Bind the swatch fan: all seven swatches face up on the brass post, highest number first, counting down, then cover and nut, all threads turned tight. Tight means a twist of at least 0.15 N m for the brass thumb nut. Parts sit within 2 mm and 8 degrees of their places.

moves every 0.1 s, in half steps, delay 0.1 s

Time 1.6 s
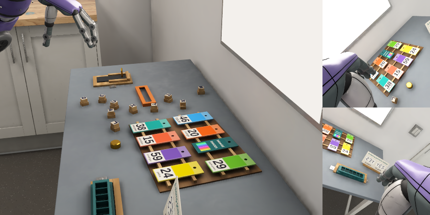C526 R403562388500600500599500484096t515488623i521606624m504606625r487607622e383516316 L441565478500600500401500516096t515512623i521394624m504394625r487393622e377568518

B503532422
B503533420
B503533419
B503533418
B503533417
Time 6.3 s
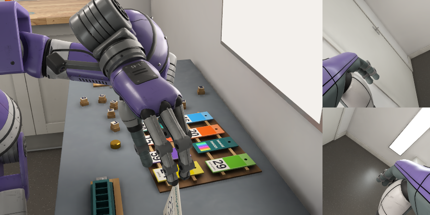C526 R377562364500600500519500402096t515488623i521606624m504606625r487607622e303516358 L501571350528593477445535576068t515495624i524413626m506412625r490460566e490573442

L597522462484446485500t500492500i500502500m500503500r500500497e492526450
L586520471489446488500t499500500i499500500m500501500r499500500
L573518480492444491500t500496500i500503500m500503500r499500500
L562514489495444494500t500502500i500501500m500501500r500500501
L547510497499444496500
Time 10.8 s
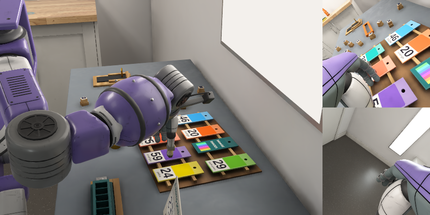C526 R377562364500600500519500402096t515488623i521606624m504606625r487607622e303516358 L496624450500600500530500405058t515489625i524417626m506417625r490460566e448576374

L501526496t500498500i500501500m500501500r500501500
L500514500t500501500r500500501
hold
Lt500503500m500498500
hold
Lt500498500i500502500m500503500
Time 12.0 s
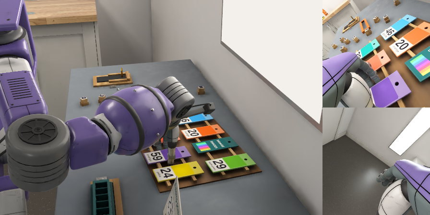C526 R377562364500600500519500402096t515488623i521606624m504606625r487607622e303516358 L497627449500600500529500404047t515486625i524424626m506424625r490460566e448578374

Lt500491499i500502499m500503499r500500497
L500500500
L500488500t501491499i500504499m500504499r500500497
L499472504r500500497
L495458517r500500497
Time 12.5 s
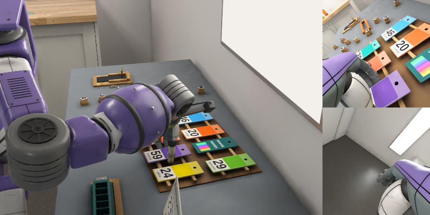C526 R377562364500600500519500402096t515488623i521606624m504606625r487607622e303516358 L497624450500600500529500404046t515485625i524424625m506423625r490460562e448577374

L492450535
L485464564i499504500r500500497
L477484589500502500500e550490528
L472496600e559492539
L472498600500502500500r500499499e563496546
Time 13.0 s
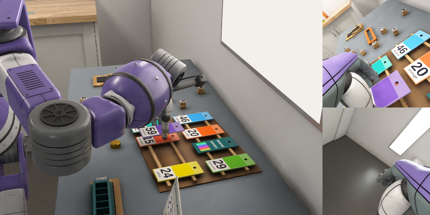C526 R377562364500600500519500402096t515488623i521606624m504606625r487607622e303516358 L492617468500600499528500404046t515485625i524424625m506424625r490460558e460573380

L472498602502504501500e565498555
L473498603
L472498600500502500500
L468498601500504500500
L463500597
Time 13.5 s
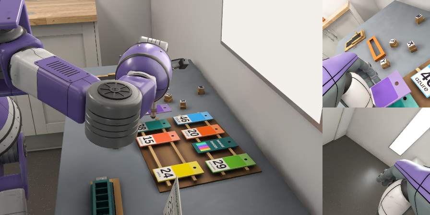C526 R377562364500600500519500402096t515488623i521606624m504606625r487607622e303516358 L484616497500600499525499403046t515485625i524424625m506424625r490459558e478571399

L457498594502502499500
L454498593502504499500
L449498593
L450498591500504500500
L452498592
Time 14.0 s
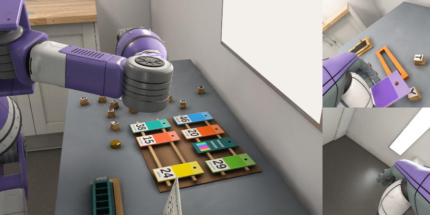C526 R377562364500600500519500402096t515488623i521606624m504606625r487607622e303516358 L471616522500600499522499403046t515485625i524424625m506424625r490459558e490567426

L451498594502502501500
L451498594502502501500
L452498592502504501500
L454498591
L453498594500502500500
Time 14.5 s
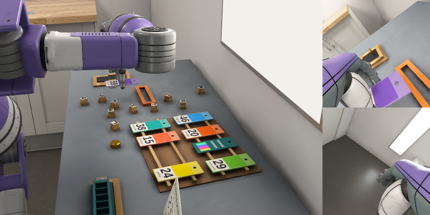C526 R377562364500600500519500402096t515488623i521606624m504606625r487607622e303516358 L457616548500600500520500402046t515485625i524424625m506424625r490459558e490560457

L453498594500504500500
L453500594
L455500593502502501500
L460500586
L462500578
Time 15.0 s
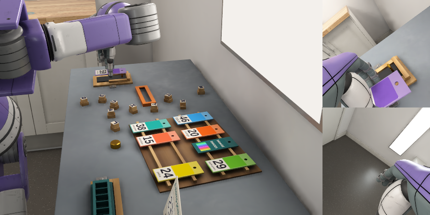C526 R377562364500600500519500402096t515488623i521606624m504606625r487607622e303516358 L445615574500600499518499402046t515485625i524424625m506424625r490459558e479553485

L471504562
L480506544
L491504524
hold
hold
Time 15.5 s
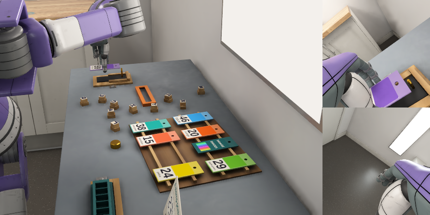C526 R377562364500600500519500402096t515488623i521606624m504606625r487607622e303516358 L440616584500600500518500402046t515485625i524424625m506424625r490459558e471552494

hold
L512504502501500498500
L522506502
L522504502
L518504501
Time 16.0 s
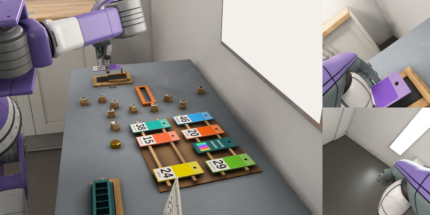C526 R377562364500600500519500402096t515488623i521606624m504606625r487607622e303516358 L443617585500600500518500402046t515485625i524424625m506424625r490459558e472553493

L510506501
L504508501
L499508502
hold
L498502499
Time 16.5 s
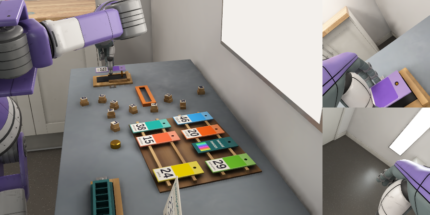C526 R377562364500600500519500402096t515488623i521606624m504606625r487607622e303516358 L445619585500600500518500402046t515485625i524424625m506424625r490459558e472554493

L501502496
L502504499
hold
L499502502
hold
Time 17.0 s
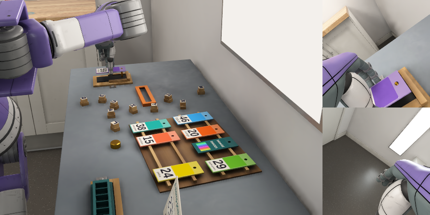C526 R377562364500600500519500402096t515488623i521606624m504606625r487607622e303516358 L445619585500600500518500402046t515485625i524424625m506424625r490459558e472554493

L498502499
hold
L500500500
hold
L500500500
L502508501
L502518501501500502500
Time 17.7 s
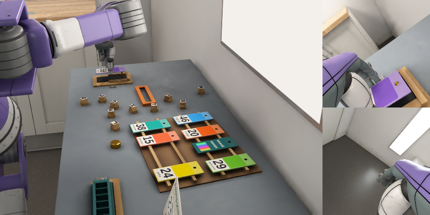C526 R377562364500600500519500402096t515488623i521606624m504606625r487607622e303516358 L445620585500600500518500402046t515485625i524424625m506424625r490459558e472554493

L502522501
L502518501499500502500
L500510500
hold
hold
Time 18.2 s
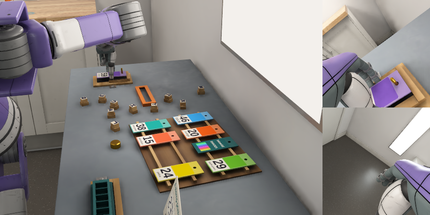C526 R377562364500600500519500402096t515488623i521606624m504606625r487607622e303516358 L445624585499600500518500402046t515485625i524423626m506423625r490459558e472555494

Lt500496500i500502500m500502500
L500498500t499500500i500501500m500501500
Lt500501500i500499500m500499500
L500494500t500501500i500498500m500498500
L501484498t500502500i500497500m500497500
L504472495t500503500i500497500m500497500
L516466480t500506500i500493500m500493500r500501503
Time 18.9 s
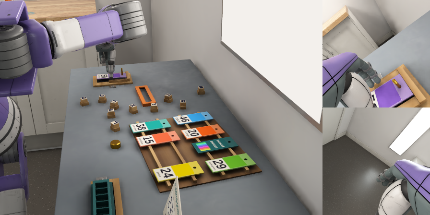C526 R377562364500600500519500402096t515488623i521606624m504606625r487607622e303516358 L445620584499600500518500402053t515488625i524420626m506420625r490459558e473554493

L532462462t500504500r500501505
L549474440r500501506
L562492427500498500500r500500505
L566500419500496500500
L566502419498496499500
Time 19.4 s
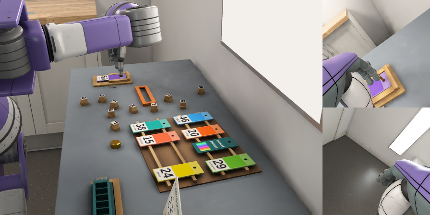C526 R377562364500600500519500402096t515488623i521606624m504606625r487607622e303516358 L459615568499600501519501402062t515492625i524415626m506414625r490460565e485556474

L566502418498496499500
L566502419498496499500
L566502419498496499500
L565502421500496500500e511530407
L568502418500496500500
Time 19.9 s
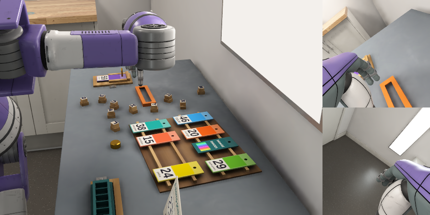C526 R377562364500600500519500402096t515488623i521606624m504606625r487607622e303516358 L477616545500600501523501403062t515492625i524415626m506414625r490460566e492562448

L566502419
L566504419498496499500
L565502421498496499500
L568502420498496499500
L568502420498496499500
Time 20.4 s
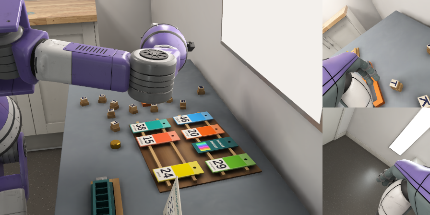C526 R377562364500600500519500402096t515488623i521606624m504606625r487607622e303516358 L496616523500600500527500404062t515492625i524415626m506414625r490460566e489569425

L568502420500496500500
L565504421500496500500
L562506427
L553510434
L537520455
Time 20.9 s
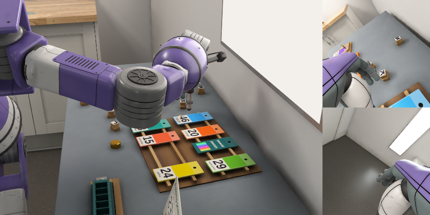C526 R377562364500600500519500402096t515488623i521606624m504606625r487607622e303516358 L513618502500600501529501404062t515492625i524415626m506414625r490460566e484573411

L523530473
L510522488
hold
hold
hold
L500512500m500501500
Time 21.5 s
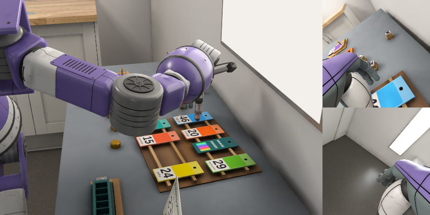C526 R377562364500600500519500402096t515488623i521606624m504606625r487607622e303516358 L516622499500600500529500404062t515492625i524415626m506414625r490460566e483575410

L500524500t500495500i500502500m500503500r500500499
L502526499t500498500m500502500r500500501
L502520499t500498500i500501500r500500501
L500512500t500494500i500504500m500504500r500500499
Lt500499500i500501500m500501500r500501500
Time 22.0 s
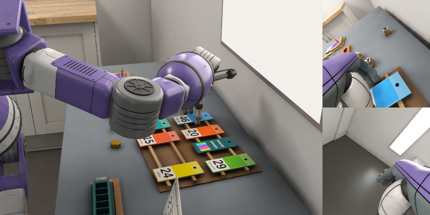C526 R377562364500600500519500402096t515488623i521606624m504606625r487607622e303516358 L516627498500600500529500404058t515489625i524416626m506417625r490460566e483577410

Lt500495500i500503500m500503500r500500499
Lt500495499r500500497
Li500503499m500503499
Lt500494499i500504499m500505499r500500497
L500498500t500495500i500504500r500500497
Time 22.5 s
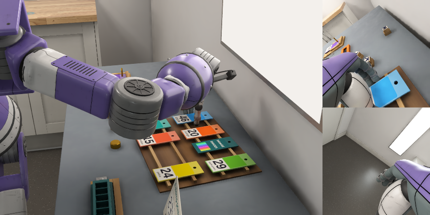C526 R377562364500600500519500402096t515488623i521606624m504606625r487607622e303516358 L516627499500600500529500404048t515483624i524420625m506420625r490460563e483577410

L500486500t500494500m500504500
L498470501r500499497
L488456513t500493499i500504500m500504500
L475450528r500499498
L455464553r500499499
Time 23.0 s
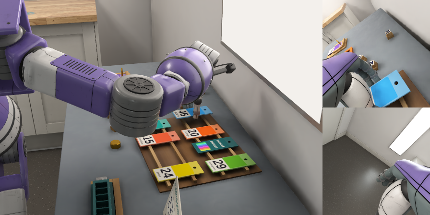C526 R377562364500600500519500402096t515488623i521606624m504606625r487607622e303516358 L514620500500600500529500404046t515483624i524422626m506422625r490459558e484574411

L437486571500502500500
L428496579500504500500e520478544
L425498582
L425498582500502500500
L428498581500504500500
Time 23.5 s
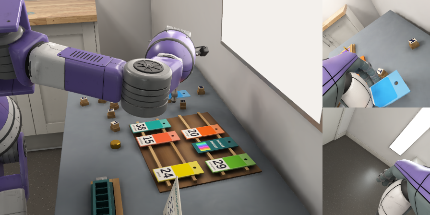C526 R377562364500600500519500402096t515488623i521606624m504606625r487607622e303516358 L496616520500600500527500404046t515483624i524422626m506422626r490458558e489569425

L428498579
L428498579502504501500
L428496581502504501500t501492499m500504499
L428498579500504500500
L429498577
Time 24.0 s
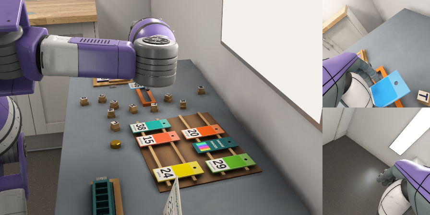C526 R377562364500600500519500402096t515488623i521606624m504606625r487607622e303516358 L476616543500600500523500403046t515483624i524422626m507422625r490458558e492562448

L428498581502504501500
L428498581502504501500
L428498579
L431498577500504500500
L428498579
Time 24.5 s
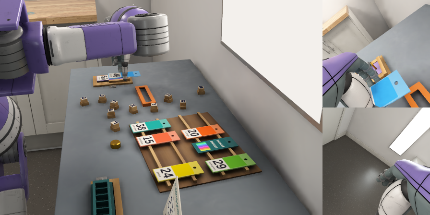C526 R377562364500600500519500402096t515488623i521606624m504606625r487607622e303516358 L456615564500600500520499402046t515483624i524422626m507422625r490458558e484555475

L431500576502502501500
L440502568
L453504553
L466506538
L482504520
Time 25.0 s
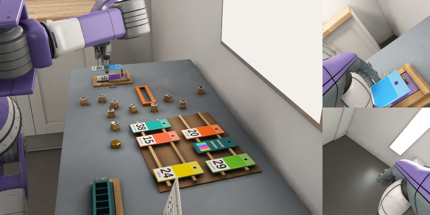C526 R377562364500600500519500402096t515488623i521606624m504606625r487607622e303516358 L440616582500600500519500402046t515483624i524422626m507422625r490458558e472552493

hold
hold
hold
hold
L514502502
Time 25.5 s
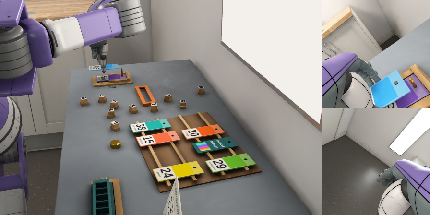C526 R377562364500600500519500402096t515488623i521606624m504606625r487607622e303516358 L439616584500600500519500402046t515483624i524422626m507422625r490458558e472553494

L529502502
L532504503501500498500
L524504503t502493499i499504499
L512506502
L504508499
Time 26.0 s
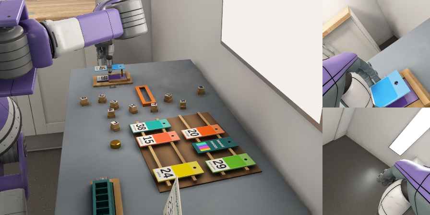C526 R377562364500600500519500402096t515488623i521606624m504606625r487607622e303516358 L445617585501600500519500402046t516483624i524422625m507422625r490458558e473553493

L501508498
hold
L499502502t499492499i500503500
L499502504
L499502502
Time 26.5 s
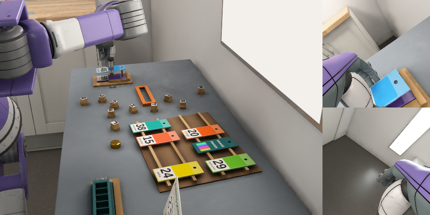C526 R377562364500600500519500402096t515488623i521606624m504606625r487607622e303516358 L445619585501600500519500402046t516483624i524422625m507422625r490458558e473554493

L502502499
L502504499
hold
L498502499
hold
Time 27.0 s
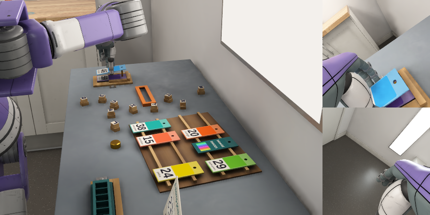C526 R377562364500600500519500402096t515488623i521606624m504606625r487607622e303516358 L445619585501600500519500402046t516483624i524422625m507422625r490458558e473554493

hold
hold
L500508500499502502500
L500518500499502504500
L502522501
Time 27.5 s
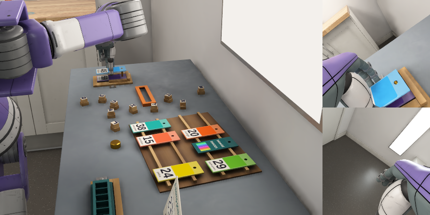C526 R377562364500600500519500402096t515488623i521606624m504606625r487607622e303516358 L445620585500600500518500402046t516483624i524422625m507422625r490458558e473554493

L502520501
L500512500
hold
hold
Lt500496500i500502500m500502500
L500498500t500501500i499500500m500501500
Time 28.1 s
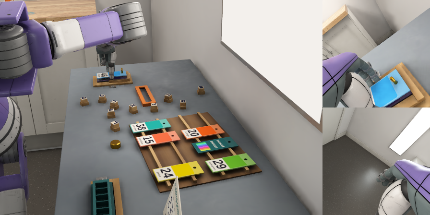C526 R377562364500600500519500402096t515488623i521606624m504606625r487607622e303516358 L445624585499600500518500402047t516483624i524422625m507422625r490458558e472556493

L500496500i500499500m500499500
L500492500t500501500i500498500m500498500
L501482498t500502500i500497500m500497500
L502472494t500503500i500497500m500497500
L510466474t500506500i500495500m500494500r500501503
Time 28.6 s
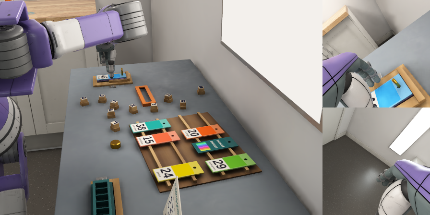C526 R377562364500600500519500402096t515488623i521606624m504606625r487607622e303516358 L445620584499600500518500402053t515486624i523419625m507419626r490458558e473555492

L522464448500498500500r500501505
L534476422t500504500m500497500r500501506
L538492407500496500500r500501505
L540502401
L542502400498496499500
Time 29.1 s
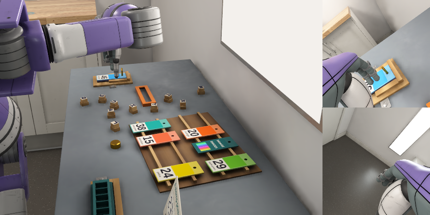C526 R377562364500600500519500402096t515488623i521606624m504606625r487607622e303516358 L454615563499600501520501402062t515492624i524415625m507414625r490460565e486556471

L542502400498496501500r500500501
L543504398498496501500
L543504398498496499500e516532384
L542502400500496500500e504538382
L543504398498496499500
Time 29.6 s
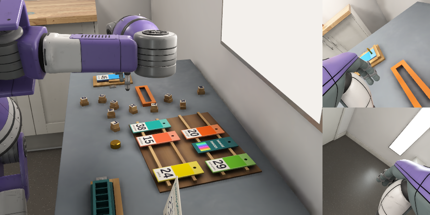C526 R377562364500600500518500402096t515488623i521606624m504606625r487607622e303516358 L466616535499600501524501403062t515492624i524415625m507414625r490460566e492565440

L542504400498496499500
L545504399498496499500
L546502403498496499500
L546502401498496499500
L544504401500496500500
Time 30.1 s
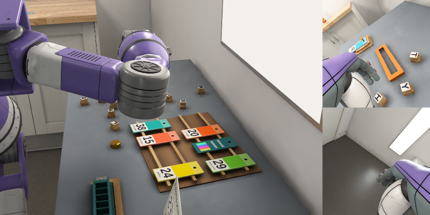C526 R377562364500600500519500402096t515488623i521606624m504606625r487607622e303516358 L478616508500600500528500404062t515492624i524415625m507414625r490460566e484570409

L538506407
L532510415498498499500
L518520441
L506530464
L501522484
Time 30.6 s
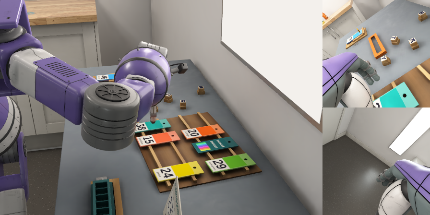C526 R377562364500600500519500402096t515488623i521606624m504606625r487607622e303516358 L485621489500600500529500404062t515492624i524415625m507414625r490460566e472573392

hold
hold
hold
L500514500t500498500i500501500m500501500
L501526498t500493500i500503500m500503499r500500498
L502526499t500498500i500501500m500501500r500500501
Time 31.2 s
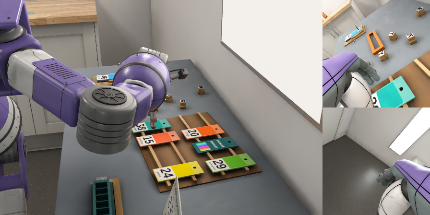C526 R377562364500600500519500402096t515488623i521606624m504606625r487607622e303516358 L485624488500600500529500404061t515491624i524415625m507415625r490460566e472574391

L502520499t500495500i500503500m500503500r500500499
L500512500t500501500i500501500m500501500r500500501
hold
hold
Lt500498500i500503500m500503500
Lt500495500i500505500m500505500
